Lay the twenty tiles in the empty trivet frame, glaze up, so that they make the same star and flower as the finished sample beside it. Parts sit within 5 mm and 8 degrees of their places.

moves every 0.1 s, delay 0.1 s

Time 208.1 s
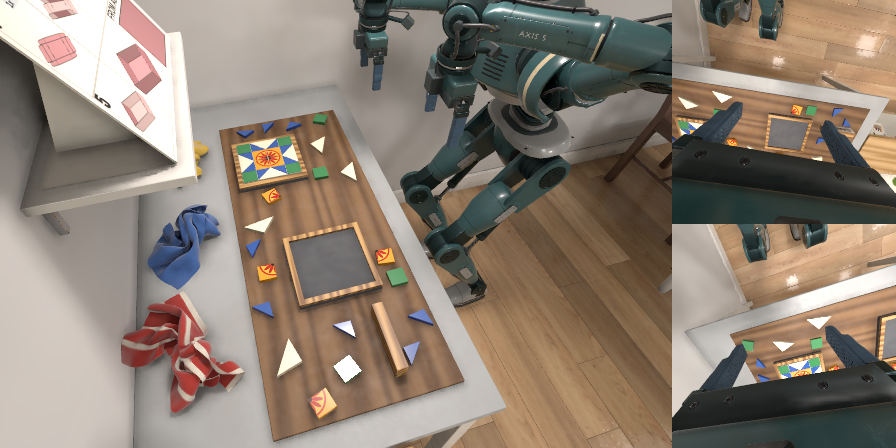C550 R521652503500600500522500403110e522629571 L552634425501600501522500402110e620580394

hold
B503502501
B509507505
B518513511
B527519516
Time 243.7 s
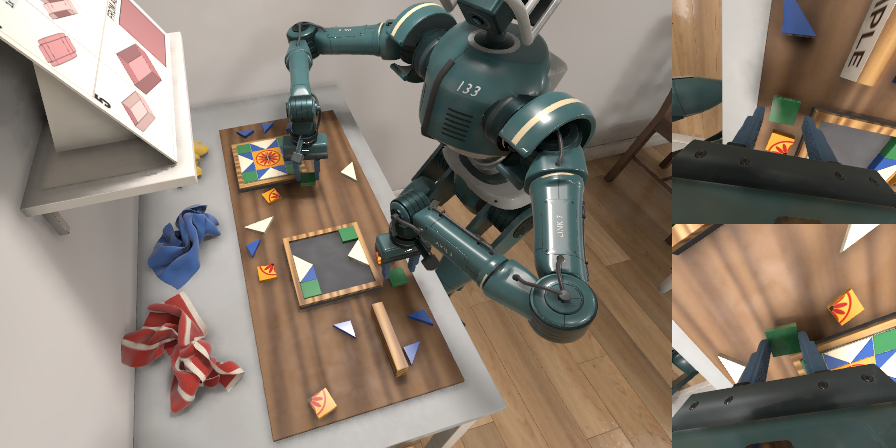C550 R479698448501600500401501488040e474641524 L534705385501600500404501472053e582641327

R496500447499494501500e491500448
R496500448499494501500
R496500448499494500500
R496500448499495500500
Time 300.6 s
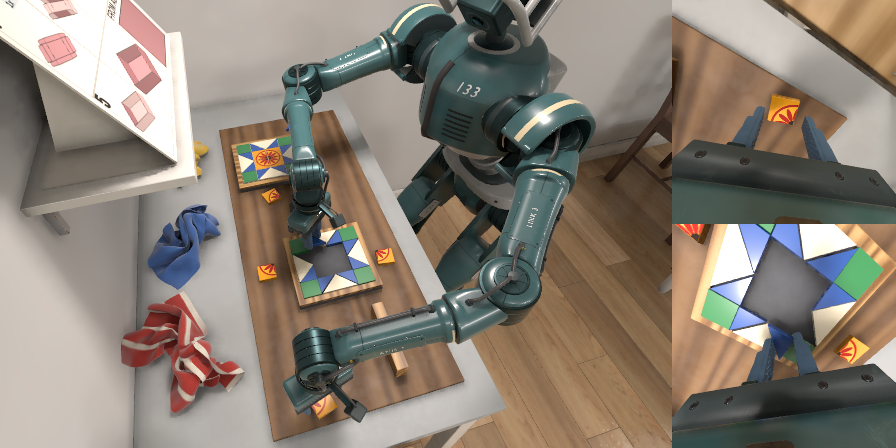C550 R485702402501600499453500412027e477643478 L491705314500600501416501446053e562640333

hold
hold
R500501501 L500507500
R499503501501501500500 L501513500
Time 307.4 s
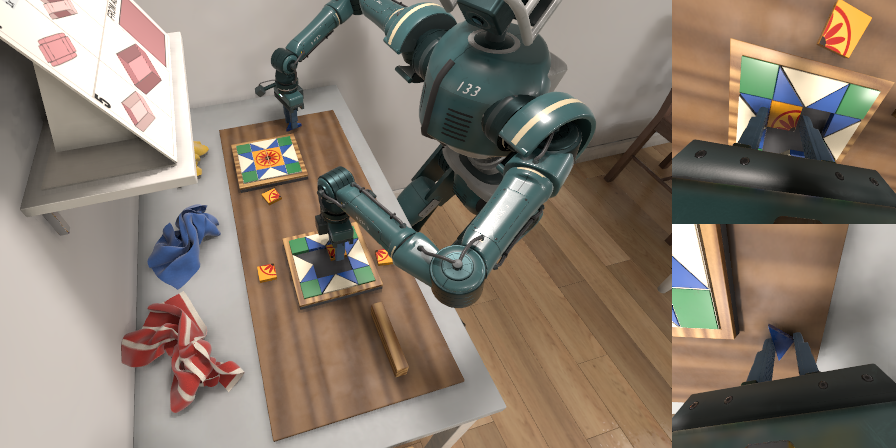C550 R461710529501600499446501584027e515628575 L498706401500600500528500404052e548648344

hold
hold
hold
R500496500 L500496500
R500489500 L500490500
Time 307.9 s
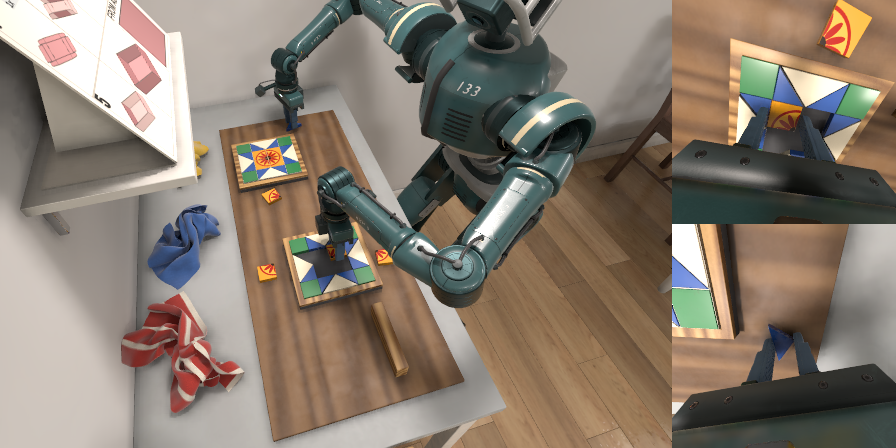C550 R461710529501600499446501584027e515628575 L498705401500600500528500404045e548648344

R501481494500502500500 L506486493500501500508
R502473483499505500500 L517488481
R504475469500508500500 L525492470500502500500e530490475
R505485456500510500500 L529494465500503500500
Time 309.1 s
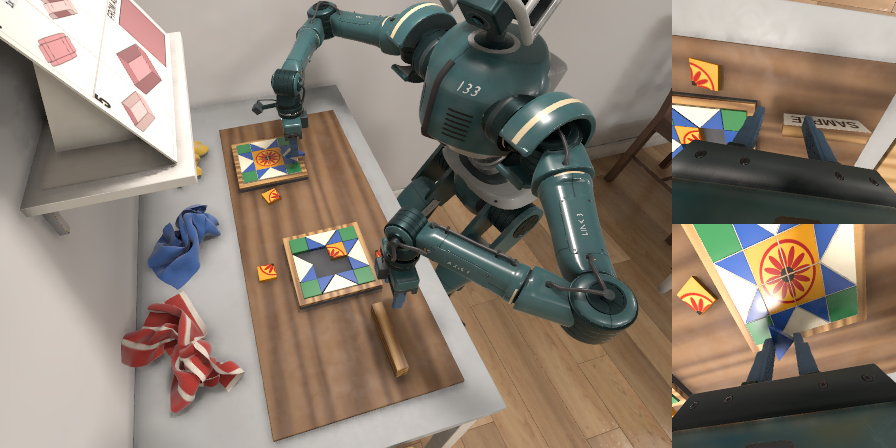C550 R469698476501600499486501599027e486639550 L531697364500600500516500401053e596637324

R506499448499512500500e474505454 L508499491
R507500448500512500500e477505452
R507500448500512500500
R507500448499512500500
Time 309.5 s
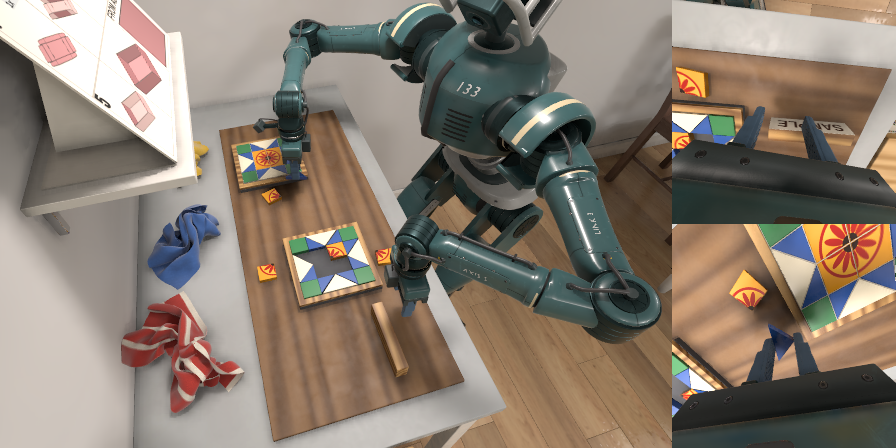C550 R472698455501600499502501600027e478641534 L533697361500600501514500401053e599637324

R507500448499511500500
R507500448499511500500
R507500448500512500500
R507499448500512501500
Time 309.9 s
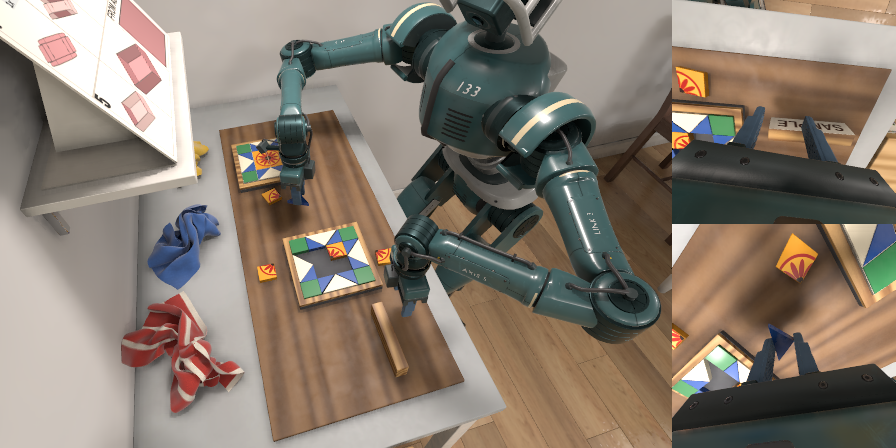C550 R476698429501600499522501597027e473645505 L533697361501600500514500401053e598637324

R507499448499512501500
R506500449499512500500
R506502451499511500500
R506504454499509500500
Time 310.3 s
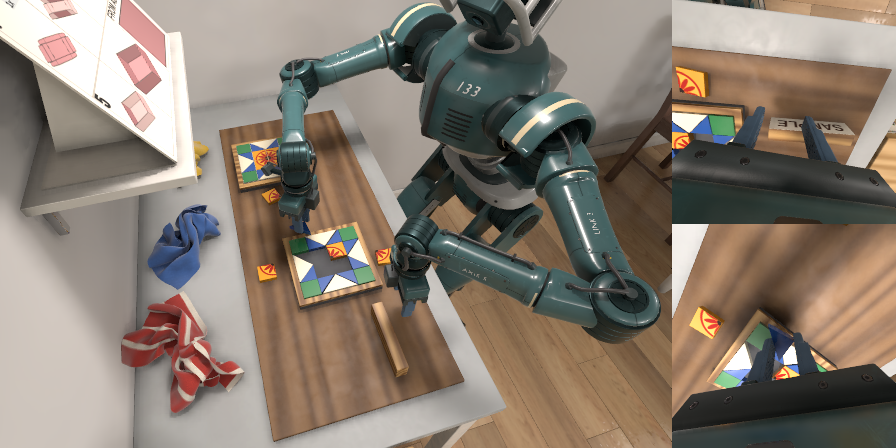C550 R479698407501600499539501592027e476645483 L533697361501600500515500401053e598637324

R504506465499507501500
R502508479500505501500
R500507491500503500500 L500500500
R500503497
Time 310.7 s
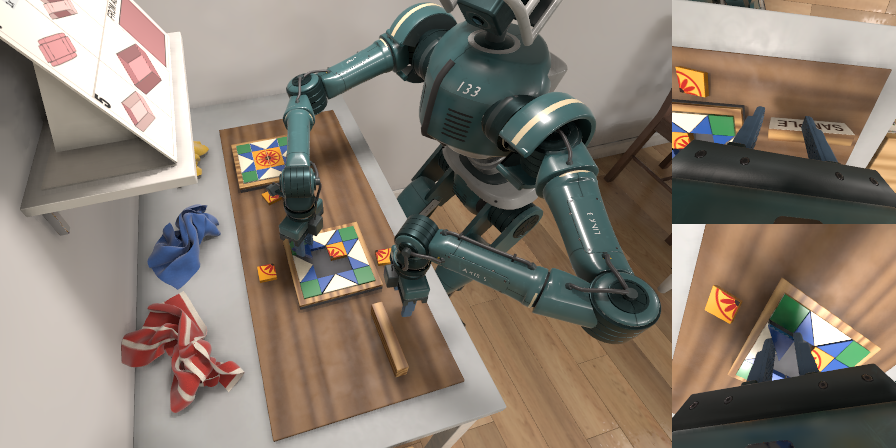C550 R481701396500600499547501588027e481646472 L533697361500600500514500401053e598637324

R500501500499501500500
R500500500
R499500500500500500500
hold
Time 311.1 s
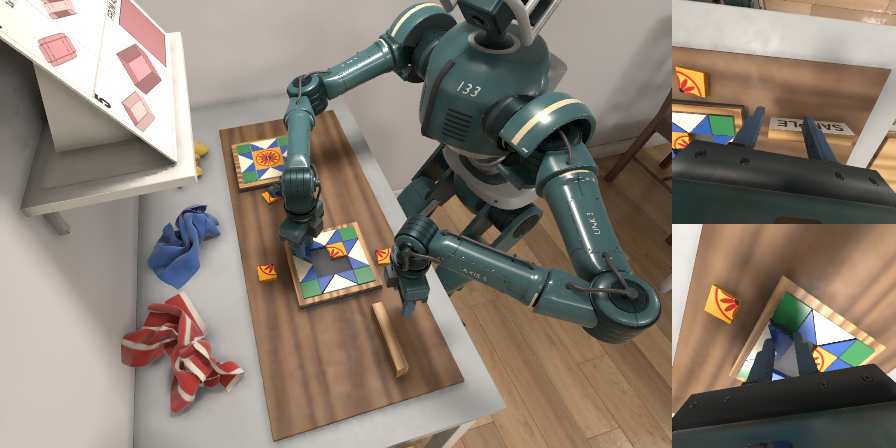C550 R481701396500600498548501588027e481646472 L533697361500600500514500401053e598637324

hold
R501502501501500500500
R501505501
R501507501
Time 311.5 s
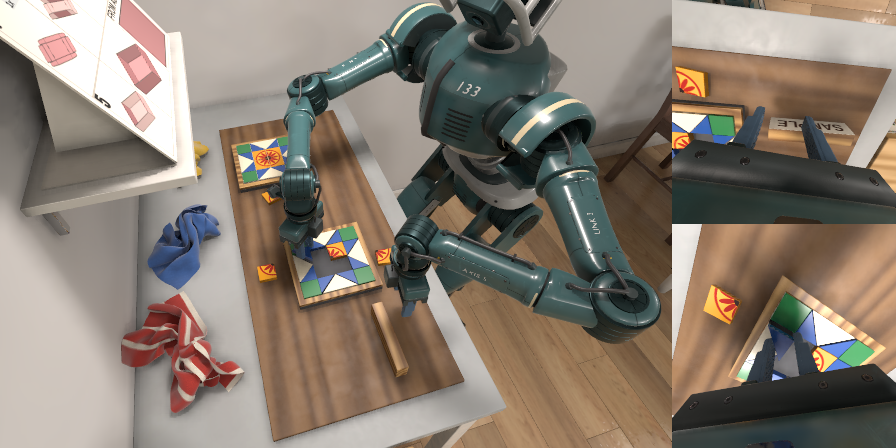C550 R481702396500600499548501588027e481646472 L533697361500600500515500401053e598637324

R500507500
R499506501
R498504501
R498503501
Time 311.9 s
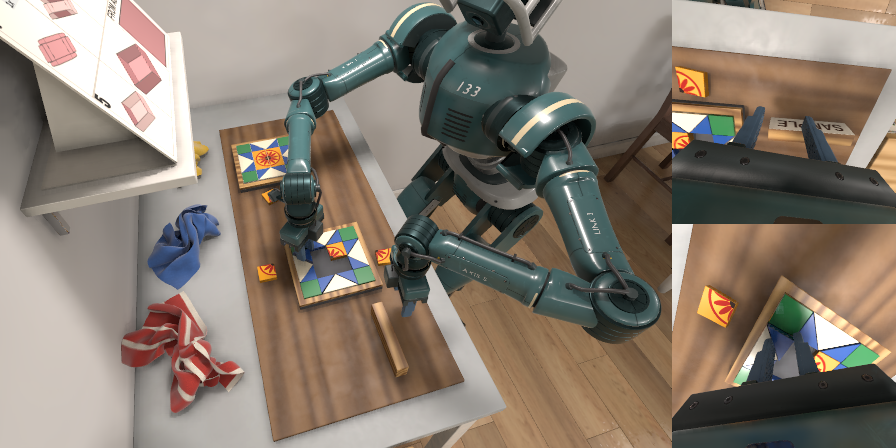C550 R481705396500600499548501588027e481648472 L533697361500600500515500401053e598637324

hold
R500501500
hold
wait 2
R500500500500500500515
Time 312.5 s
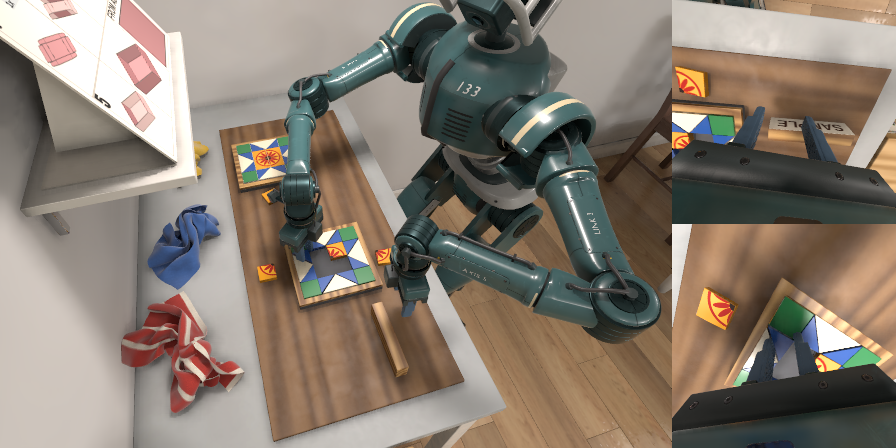C550 R480706397500600499548501588027e481648472 L533697361500600500515500401053e598637324

R500500500500500500505
hold
hold
R500496500 L499501506
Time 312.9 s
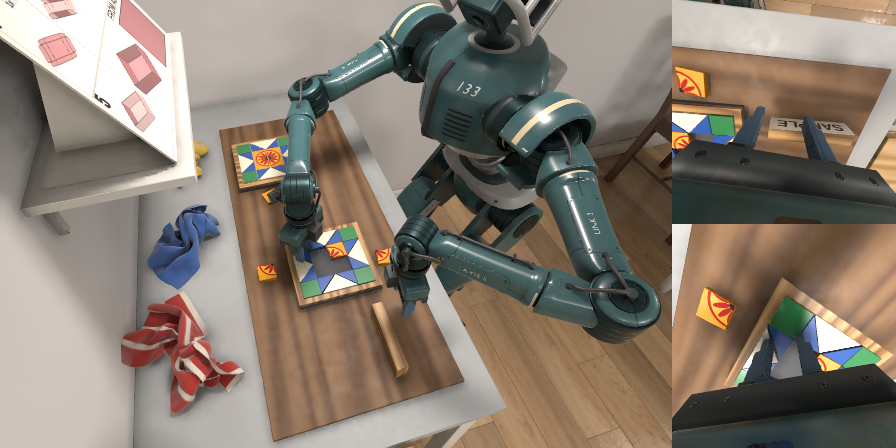C550 R480706397500600499548501588032e481648472 L533697361500600500515500401053e598637324

R500488500 L498502518
R495486510500495500521 L496503531
R487489527500487500500 L495503539e469507503
R480494540500480500500 L494504545e463508505
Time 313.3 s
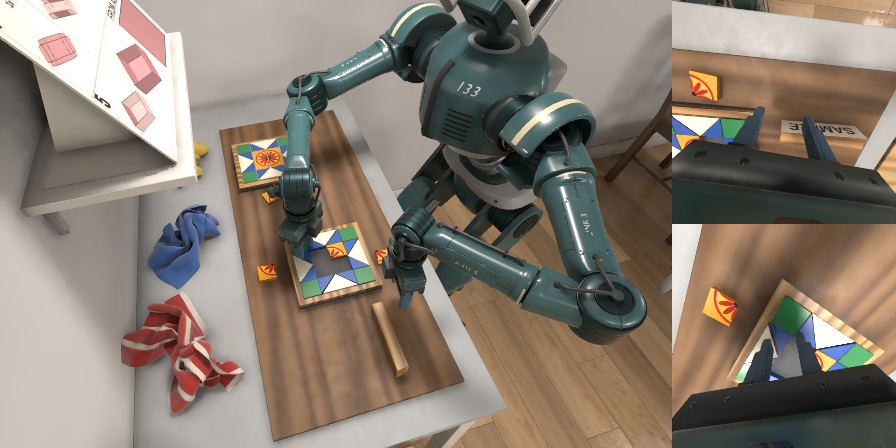C550 R479701400500600499542501591037e478646478 L532698371501600500514500401053e589639325

R477497546500474500500 L493505549500500501500e457509509
R476499548501470500500 L494507548e456512513
R476500549501469500500 L495509543e460515516
R477500549500470499500 L496511533
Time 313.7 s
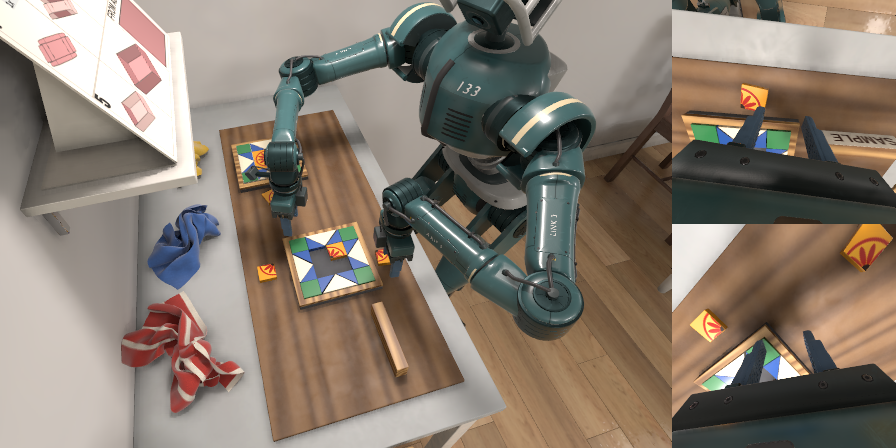C550 R468700420500600499503501600053e473644499 L529700392500600500515500401053e570645330

R477500549500470499500 L497512520
R477502546500471500500 L499509509
R479504542501474500500 L500504502
R484507533501479500500
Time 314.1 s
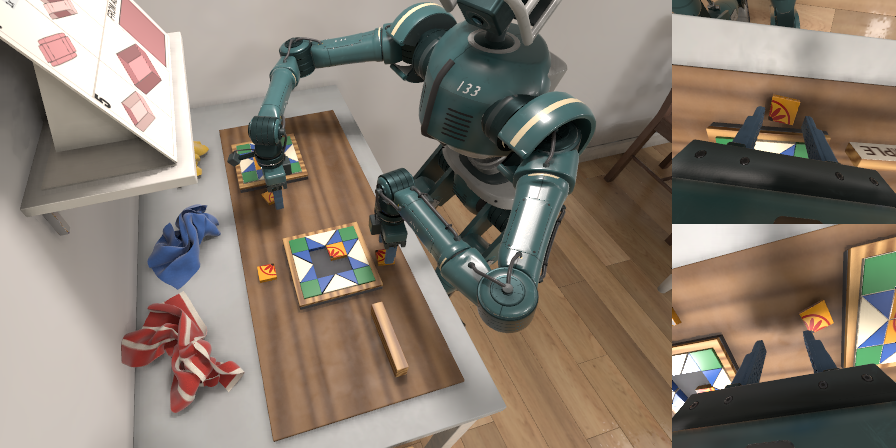C550 R458700441500600499459501591053e473642517 L528705399500600500515500401053e565648333

R491509520500485500500
R496508509500492500500
R498504503
hold
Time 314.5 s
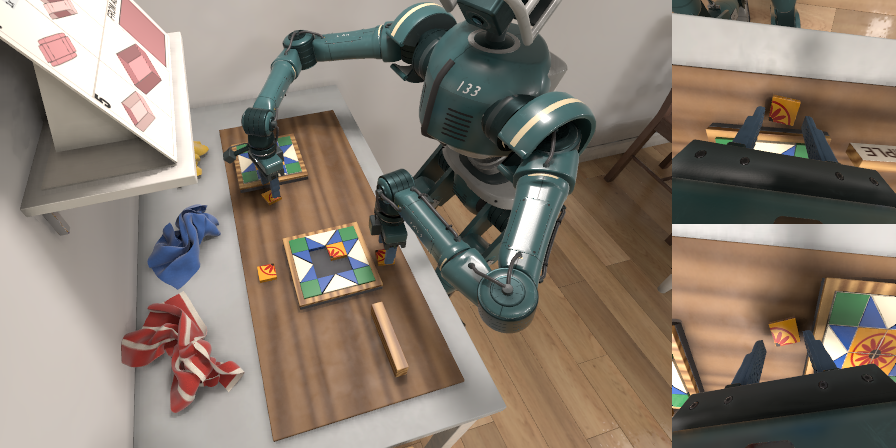C550 R454704448501600499443501582053e474642522 L528705399500600500515500401053e566648333

R500500500500500500500
hold
hold
L499507500
L499513501
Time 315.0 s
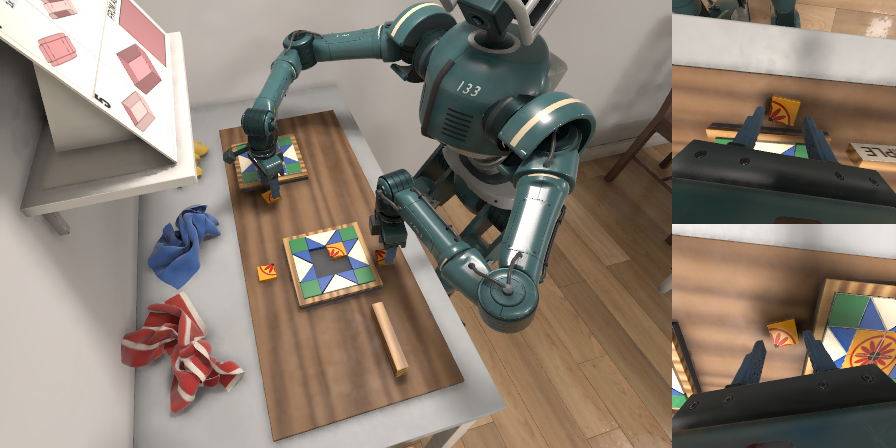C550 R454704449501600499443501582053e474642522 L528706399500600500515500401053e566648333

L500512501
L500508500
L500504500
hold
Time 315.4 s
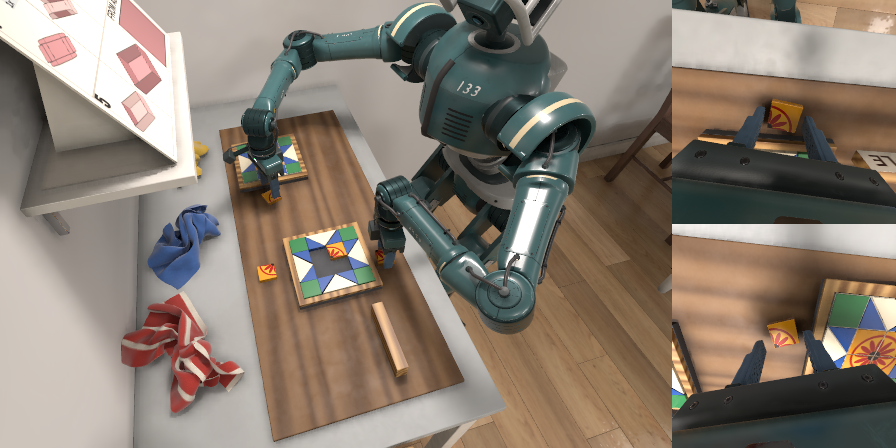C550 R454704449501600499443501582053e474642522 L528710399500600500515500401053e566650334

hold
L500500500500500499480
hold
hold
hold
